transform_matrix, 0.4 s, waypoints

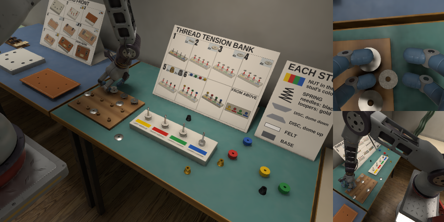R 732 224 19, 2 50 -86, 100 -6 -1, 35, tips 18 -25 131, 18 25 131, -18 26 131, -18 -25 130. Base. Camera 120 -429 575, 68 40 -62, 55 -84 6
matrix: 0.059 0.998 0.024 0.732 0.862 -0.063 0.503 0.224 0.503 -0.009 -0.864 0.019; gripper: 0.035; thumb: 0.018 -0.025 0.131; index: 0.018 0.025 0.131; middle: -0.018 0.026 0.131; ring: -0.018 -0.025 0.130
base: 0.000 0.000 0.000

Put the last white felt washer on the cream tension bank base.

matrix: 0.058 0.998 0.024 0.732 0.862 -0.063 0.503 0.224 0.503 -0.009 -0.864 0.019; gripper: 0.021; thumb: 0.018 -0.019 0.131; index: 0.018 0.017 0.131; middle: -0.018 0.017 0.131; ring: -0.018 -0.018 0.131
